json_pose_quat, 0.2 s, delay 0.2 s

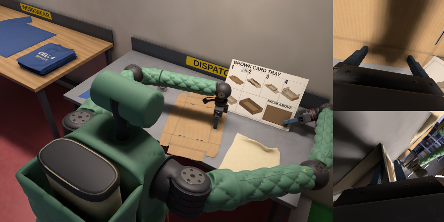R 915 -410 47, -35 80 -50, -86 -6 50, 30. L 745 -78 16, 0 0 -100, 97 25 0, 110. Base. Camera -366 -439 1054, 64 41 -65, 55 -83 2
{"right": {"position": [0.915, -0.410, 0.047], "rotation": [0.135, -0.545, 0.671, 0.483], "gripper": 0.030}, "left": {"position": [0.745, -0.078, 0.016], "rotation": [0.001, 0.614, 0.789, 0.000], "gripper": 0.110}, "base": [0.000, 0.000, 0.000]}

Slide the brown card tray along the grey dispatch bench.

{"right": {"position": [0.916, -0.409, 0.047], "rotation": [0.134, -0.546, 0.672, 0.483], "gripper": 0.000}, "left": {"position": [0.745, -0.079, 0.007], "rotation": [-0.003, 0.612, 0.790, 0.000]}}
